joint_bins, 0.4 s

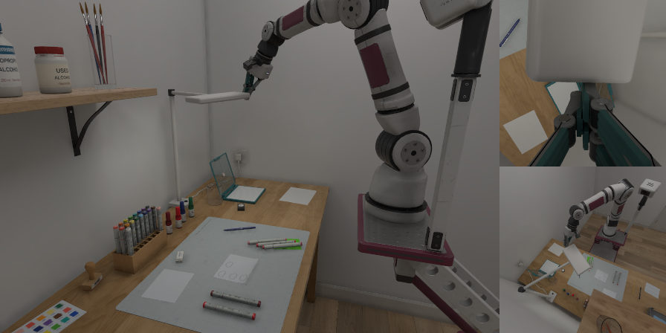R joints -20 18 -56 93 26 49 69, 761 -228 1290, 47 -17 -87, 81 -32 50, 0. Torso joints 477. Camera 361 958 1384, 30 -91 -29, -95 -31 0

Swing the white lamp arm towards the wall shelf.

103 124 140 130 120 122 135 0 128
